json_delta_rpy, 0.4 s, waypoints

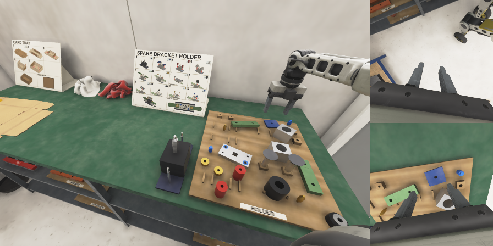R 461 -574 899, 0 1 -100, -51 -86 0, 72. L 291 435 978, 0 0 -100, -92 -40 0, 36. Base. Head -20 40. Camera 120 -29 1255, 72 -26 -65, -34 -94 0

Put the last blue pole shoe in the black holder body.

{"right": {"position": {"x": 0.4, "y": -19.1, "z": -30.5}, "rotation": {"roll": -0.7, "pitch": -0.4, "yaw": 0.4}}, "left": {"position": {"x": 0.1, "y": 0.1, "z": -0.2}}}
